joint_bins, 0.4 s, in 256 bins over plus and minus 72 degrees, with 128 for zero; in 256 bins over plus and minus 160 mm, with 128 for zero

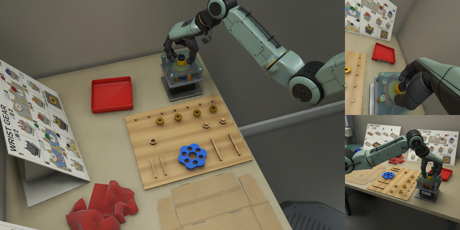R joints 13 28 85 13 -78 -20, 739 -89 964, 0 0 -100, 99 14 0, 42, tips 19 25 148, 31 86 150, 8 87 150, -13 48 79. Torso joints 720. Base. Camera 263 716 1786, 34 -53 -77, -85 -52 -2

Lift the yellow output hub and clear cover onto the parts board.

128 128 127 128 129 128 80 129 132 128 128 125 128 128 125 128 128 128 128 128 128 128 128
